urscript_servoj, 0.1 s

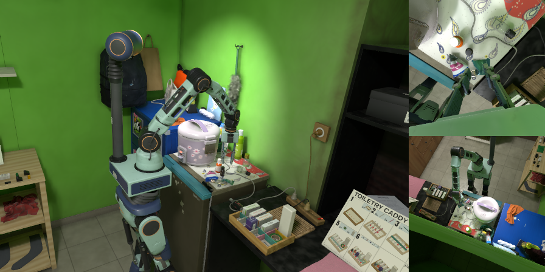R joints 26 32 30 106 -22 48 -39, 506 -30 132, 0 -1 -100, 80 -59 1, 37. Torso joints 441. Base. Camera -550 -1229 920, 55 75 -38, 82 -56 8
servoj([0.4605, 0.5615, 0.5159, 1.8470, -0.3813, 0.8301, -0.6827])
rq_move(187)
set_torso([0.441])
set_base([0.000, 0.000, 0.0000])

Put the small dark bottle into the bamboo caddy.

servoj([0.3855, 0.6046, 0.5322, 1.8035, -0.4134, 0.8438, -0.6807])
